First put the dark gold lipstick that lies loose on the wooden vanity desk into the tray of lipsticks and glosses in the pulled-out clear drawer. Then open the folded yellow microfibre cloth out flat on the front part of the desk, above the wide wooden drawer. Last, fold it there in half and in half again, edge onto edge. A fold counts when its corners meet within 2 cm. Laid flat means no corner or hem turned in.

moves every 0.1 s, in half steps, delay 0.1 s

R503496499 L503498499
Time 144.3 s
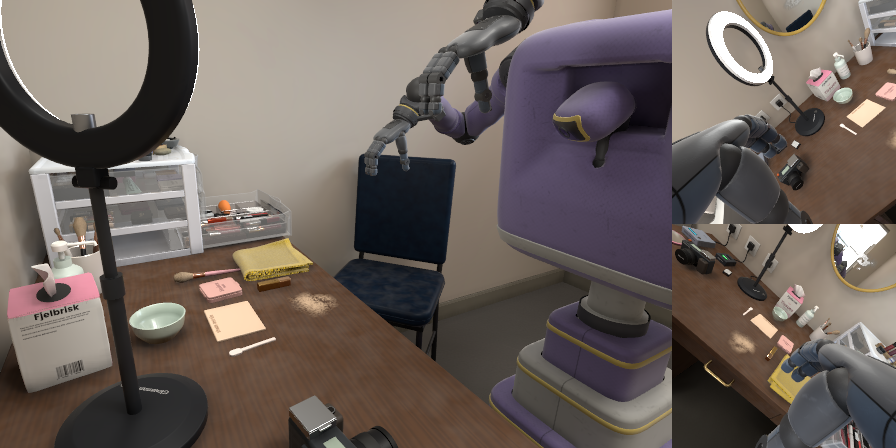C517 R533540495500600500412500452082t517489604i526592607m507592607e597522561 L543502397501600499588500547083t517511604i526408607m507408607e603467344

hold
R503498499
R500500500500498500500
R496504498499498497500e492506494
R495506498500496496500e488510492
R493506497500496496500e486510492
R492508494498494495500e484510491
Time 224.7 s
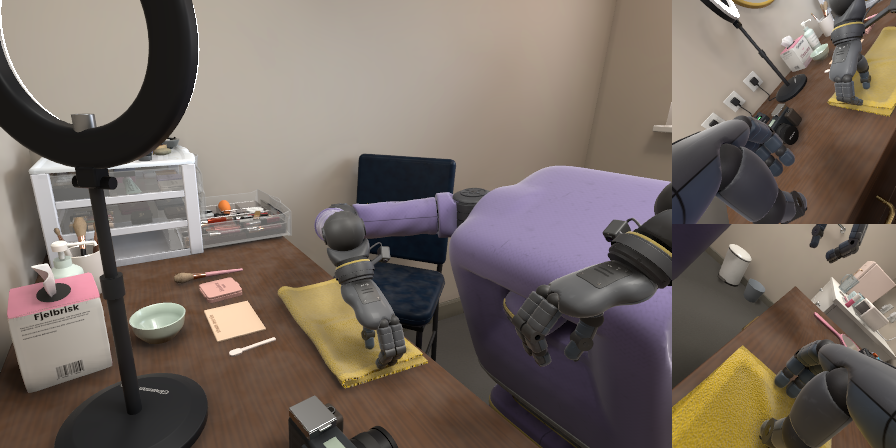C517 R519598393500600500543500410035t517515605i526566606m507566606e504571483 L564567349491600499599509514029t517482606i526438606m507438606e636541293

L501498503
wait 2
R502502501
Ri500501501m500501501
R501502503
hold
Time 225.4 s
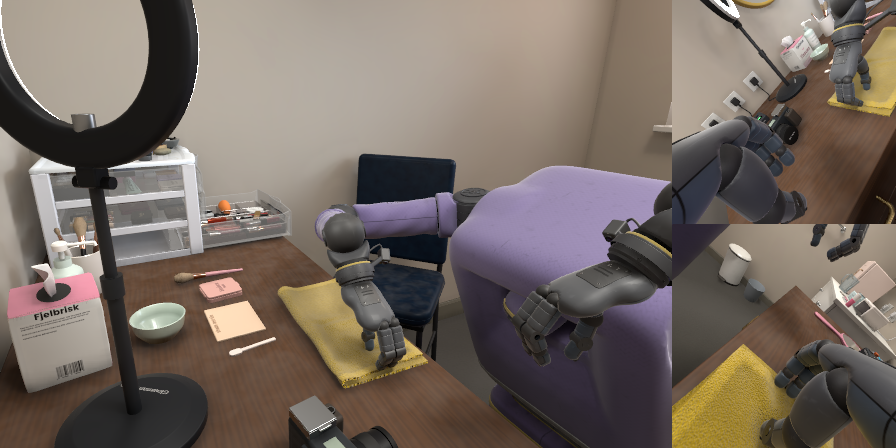C517 R519599393499600500543500410035t516514605i526566607m507566607e505572483 L564567349491600499599509514029t517482606i526438606m507438606e636541293

hold
R502502501t500505500i500495500m500495500
hold
Ri500494500m500494500
Rt500504500i500494500m500494500
Rt500504500i500494500m500494500
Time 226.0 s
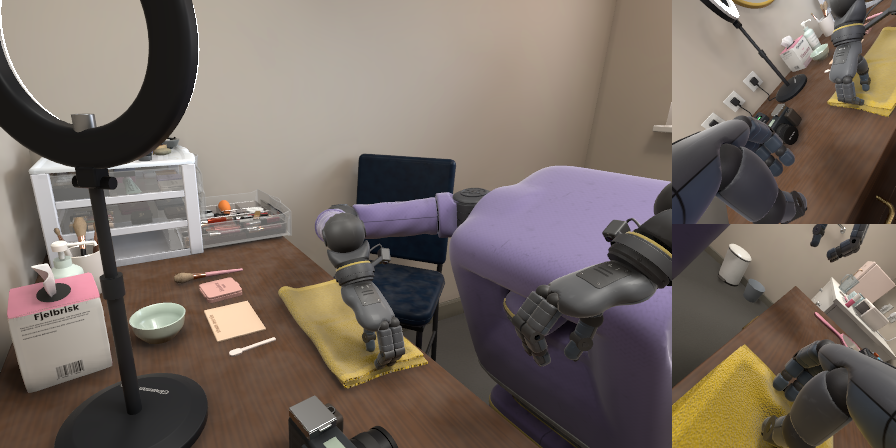C517 R519599393499600500543500410027t516518605i526561607m507561607e505572483 L564567349491600499599509514029t517482606i526438606m507438606e636541293

Rt500504500i500494500m500494500
Rt500505500i500494500m500494500
Rt500505500i500494500m500494500
Rt500505500i500494500m500494500
Rt500506500i500494500m500494500
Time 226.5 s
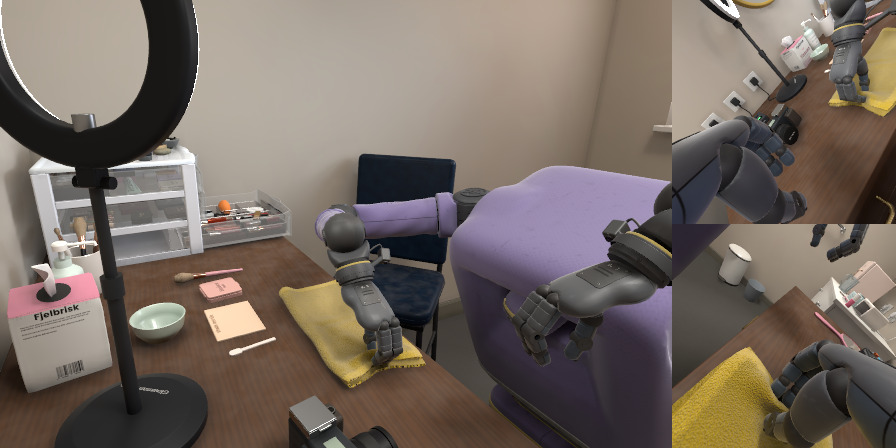C517 R519599393499600500543500410014t516522606i526552607m507552607e505572483 L564567349491600499599509514029t517482606i526438606m507438606e636541293

Rt500506500i500494500m500494500
Rt500507500i500494500m500494500
Rt500503499i500494499m500494499
Ri500493499m500493499
Rt501513497i500494497m500496498
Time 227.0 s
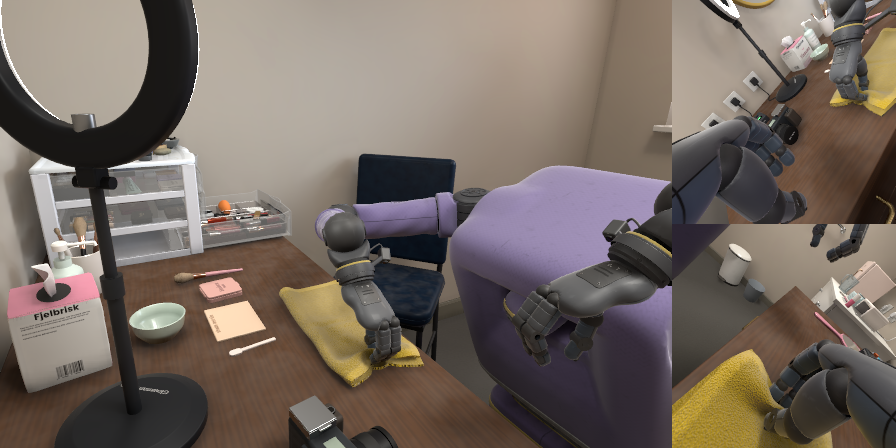C517 R519598392499600500543500410007t516523607i526546608m507546608e505572483 L564567349491600499599509514029t517482606i526438606m507438606e636541293

Rt502525493i500488493m500493496
Rt504535487i500482488m500490494
Rt505535484i500480486m500488493
hold
Rt505534484i500479487
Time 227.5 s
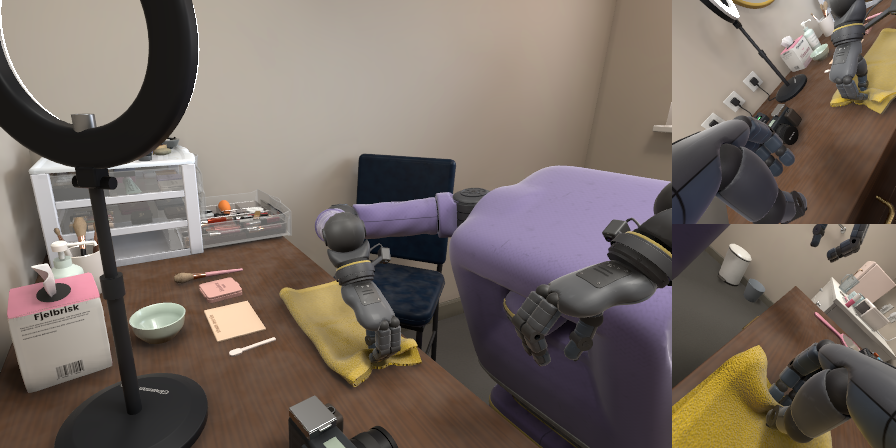C517 R519598393499600500543500410002t516527606i526545607m507545607e505572483 L564567349491600499599509514029t517482606i526438606m507438606e636541293

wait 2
R499492508498500499500m500487493
R495480515495500498500
R490460526491500496500
R484442539489500495500e504484539
R479432550489500495500e505480546
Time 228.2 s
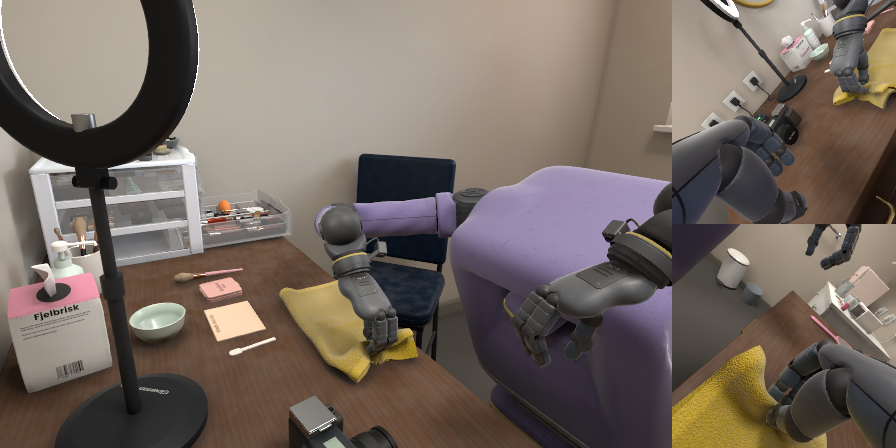C517 R517594395501600496543496410002t516527606i526545607m507545607e505571487 L563567349491600499599509514029t517482606i526438606m507438606e636541293

R476432557489500495500e508484550
R473442565489500495500
R470450572491500496500
R467470577495500496500
R466488579497500497500i500478486
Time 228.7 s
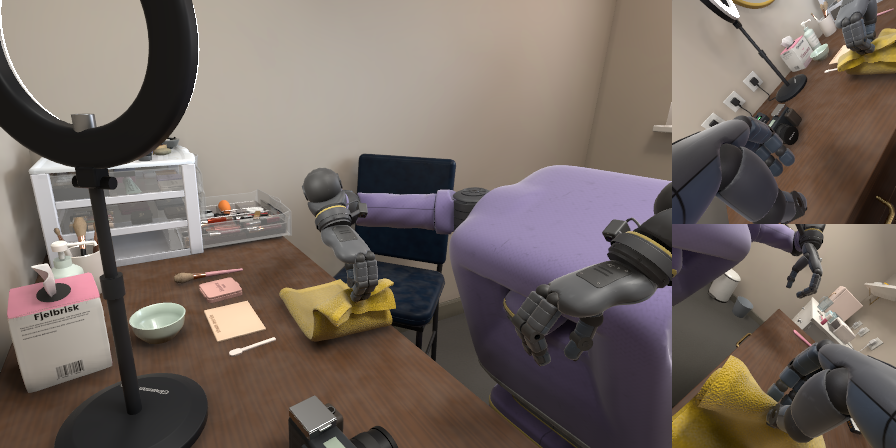C517 R510579411505599487542485411002t516527606i526545607m507545607e508567502 L563567349491600499599509514029t517482606i526438606m507438606e636541294

R466506579498500499500
R467520577e525506555
R470528572e524504548
R474528563
R481522546502500501500
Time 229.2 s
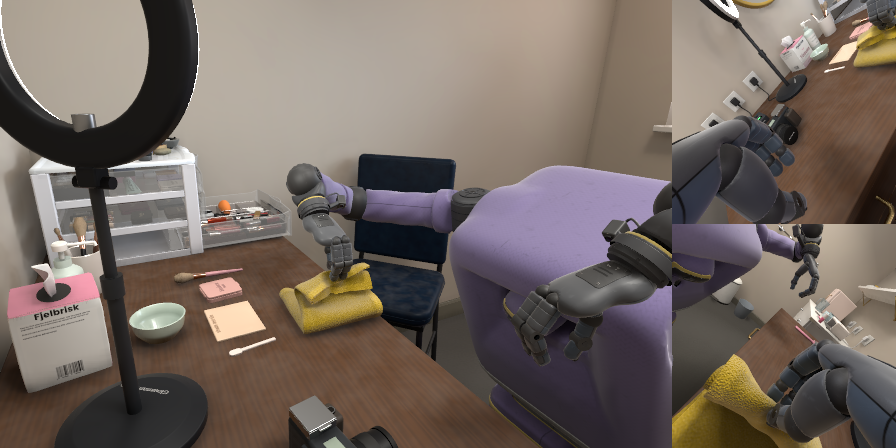C517 R501581432507599485542484411002t516528606i526545607m507545607e514569519 L563567349491600499599509514029t517482606i526438606m507438606e636541293

R489514530
R496506514
hold
hold
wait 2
R503496499
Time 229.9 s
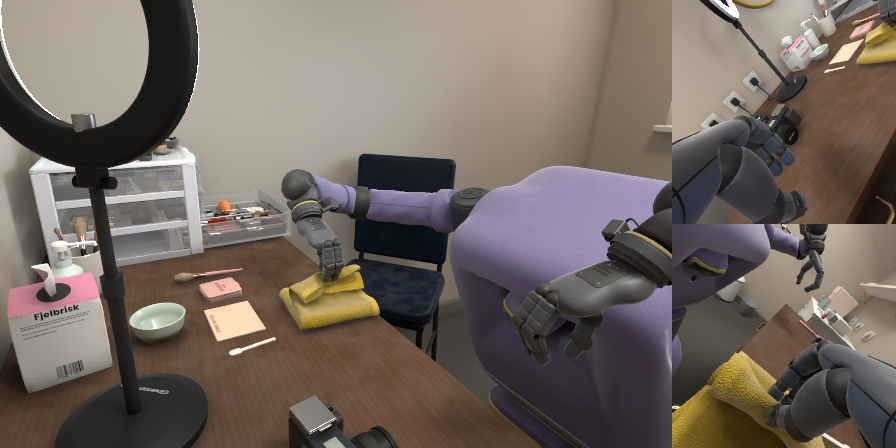C517 R498585439507599486542485411002t516528606i526545607m507545607e517570523 L563567349491600499599509514029t517482606i526438606m507438606e636541293

R503496497
hold
hold
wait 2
R501500503496500498500
R499504506493500497500
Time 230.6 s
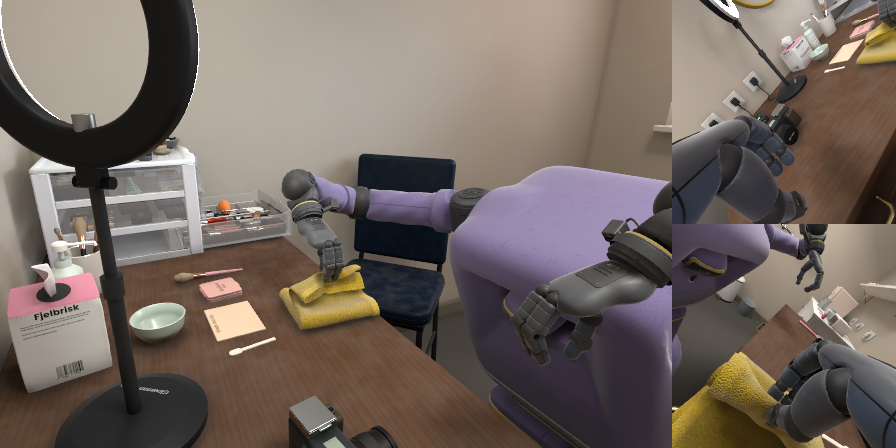C517 R498585438507599486543484411002t516528606i526545607m507545607e517570523 L563567349491600499599509514029t517482606i526438606m507438606e636541293

R498510510487500494500
R497514512482500492500
R496518514478502490500
R498520514477502492500
R499522513480500491500
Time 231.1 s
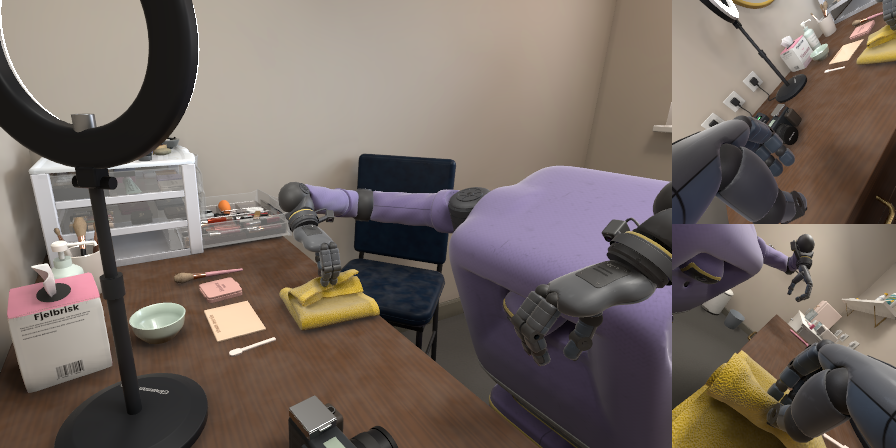C517 R497589441513595471540468414002t516528606i526545608m507545608e521572528 L563567349491600499599509514029t517482606i526438606m507438606e636541293

R498520510484500493500
R497514507489500495500
R500506504493500497500
R501502503
R502500501
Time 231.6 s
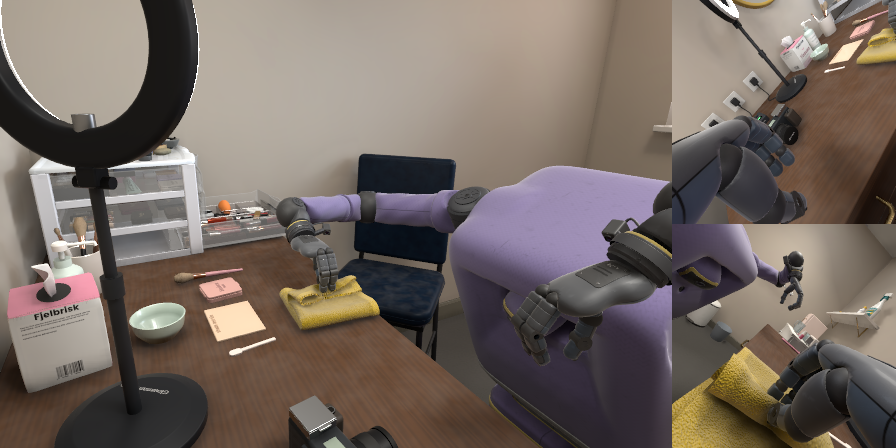C517 R496593443519590460538456419001t516528606i526546608m507546608e524575531 L563567349491600499599509514029t517482606i526438606m507438606e636541293

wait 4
Rt504526488i500483489m500491494
Rt502507497i500501497m500505499
Rt501489500i500518499m500516499
Rt501483500i500521499m500520499
Rt501480501i500520499m500520499
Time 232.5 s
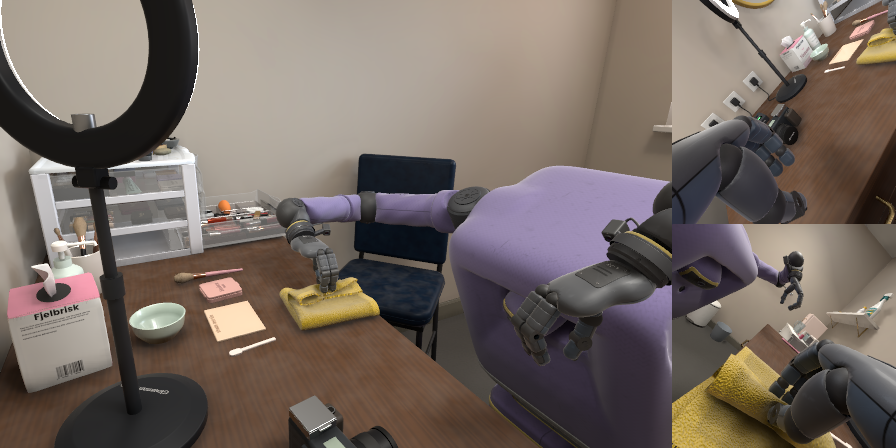C517 R496594443519590460538456419008t516528605i526552607m507552607e524575531 L563567349491600499599509514029t517482606i526438606m507438606e636541293

Rt500489500i500509499m500509499
Rt500497500m500502500
Ri500499500
hold
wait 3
R501490503
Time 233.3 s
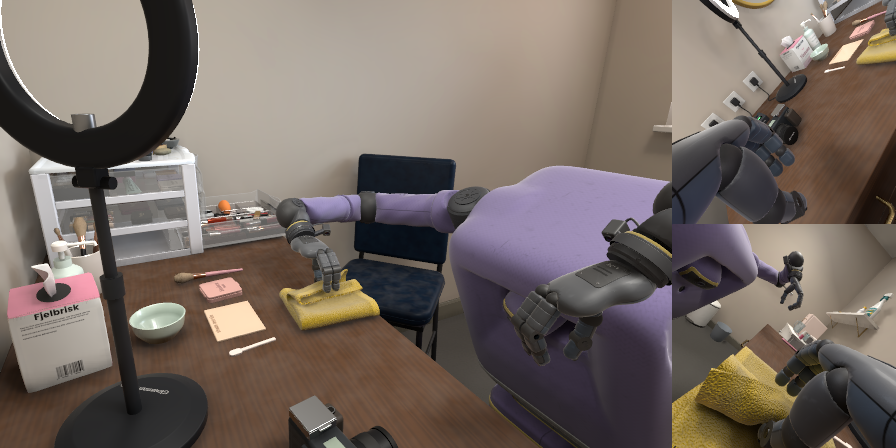C517 R496594443519590460538456419040t517512606i526568606m507568606e524575531 L563567349491600499599509514029t517482606i526438606m507438606e636541293

R499480506
R498468510
R498458514
R495450526502504501500
R492446538505506502500
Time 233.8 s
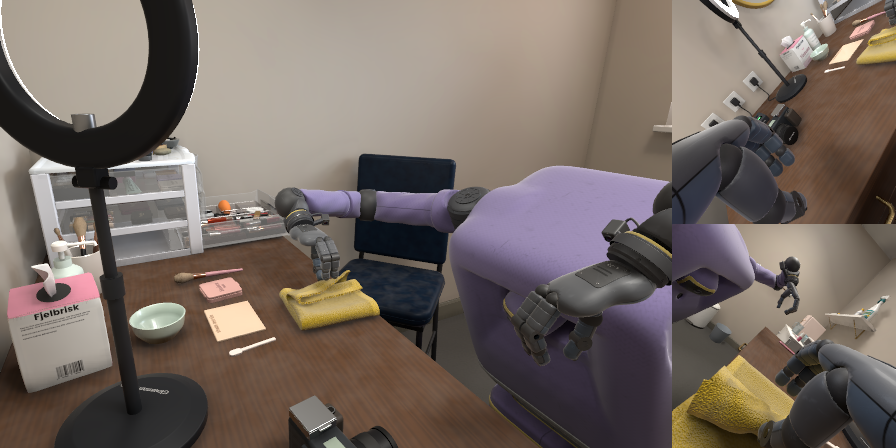C517 R495587445518590460538456419040t517512606i526568606m507568606e524573531 L563567349491600499599509514029t517482606i526438606m507438606e636541293

R490446555507510503500
R488450569512516503500
R488452580514520504500
R487452582514520504500
R487456577514518504500
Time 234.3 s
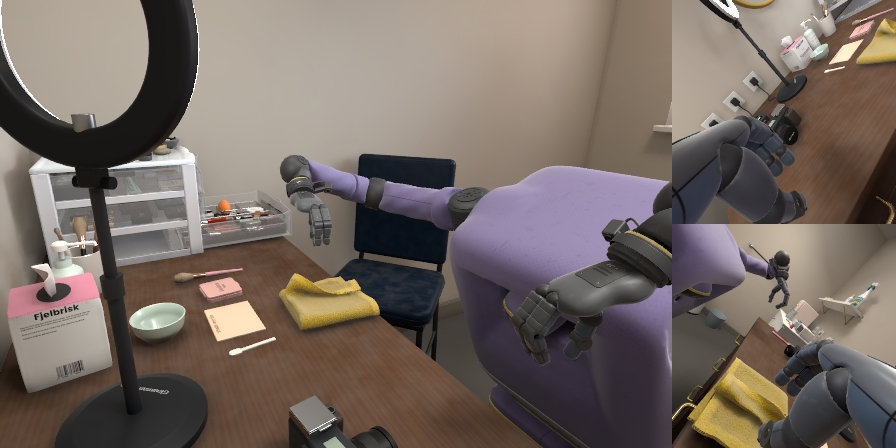C517 R491574463510594467527466410040t517512606i526568606m507568606e530567538 L563567349491600499599509514029t517482606i526438606m507438606e636541293

R489462568512516503500
R495470550510512502500
R496480533505508502500
R500490515
R500496504502500501500
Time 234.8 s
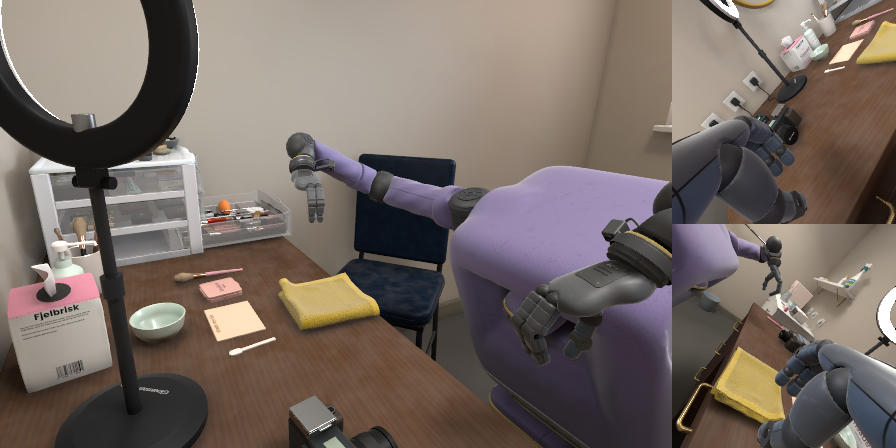C517 R488566477505596474517474405040t517512606i526568606m507568606e535563542 L563567349491600499599509514029t517482606i526438606m507438606e636541293

hold
R503496499
hold
hold
hold
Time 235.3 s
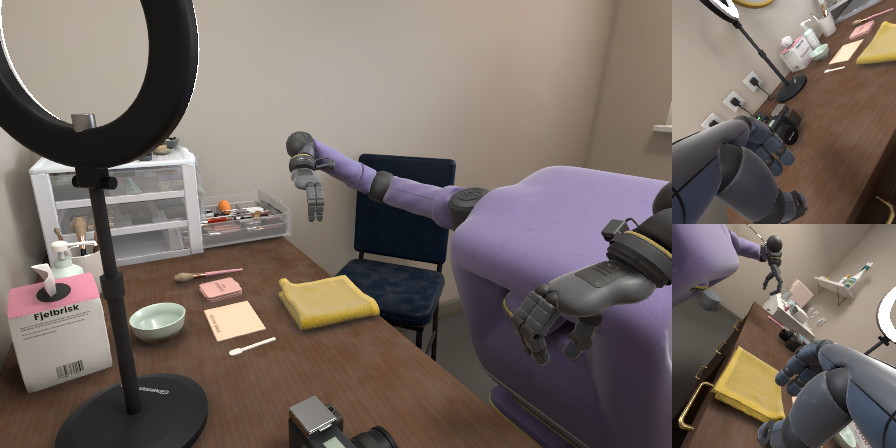C517 R488566477505597475518474405040t517512606i526568606m507568606e535563542 L563567349491600499599509514029t517482606i526438606m507438606e636541293

hold
hold
hold
hold
hold
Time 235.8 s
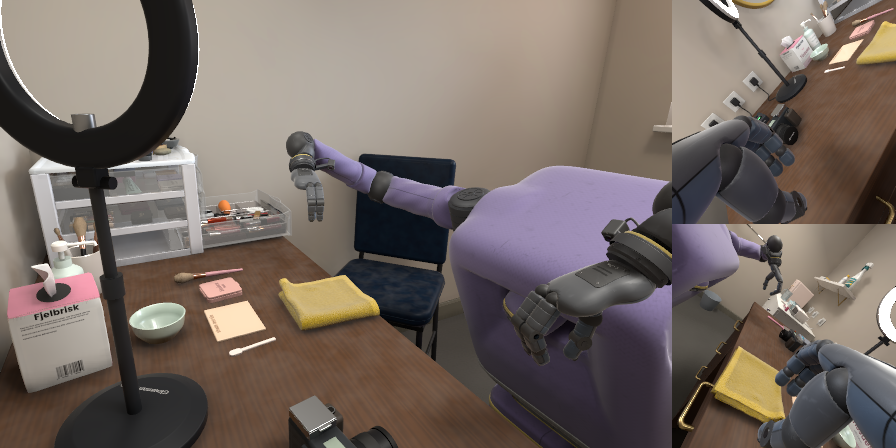C517 R488566477505597475518474405040t517512606i526568606m507568606e535563542 L563567349491600499599509514029t517482606i526438606m507438606e636541293

hold
hold
hold
hold
hold
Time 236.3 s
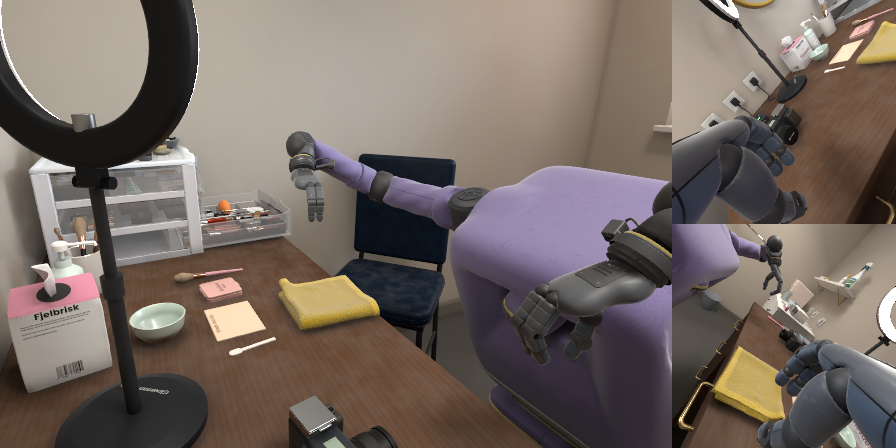C517 R488566477505597475518474405040t517512606i526568606m507568606e535563542 L563567349491600499599509514029t517482606i526438606m507438606e636541293

done
